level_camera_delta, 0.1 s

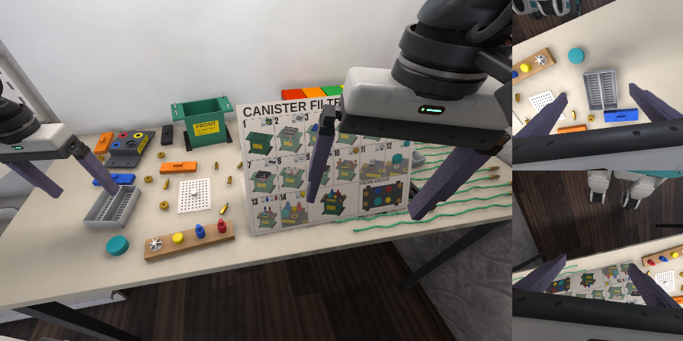R 148 243 186, 0 100 0, -98 0 21, 128. L -394 386 322, 8 100 5, -100 8 1, 128. Base. Head 12 45. Camera 516, 0 71 71, 100 0 0

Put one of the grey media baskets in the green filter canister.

R500500500500500500500 L511496520496501508500 B500500500
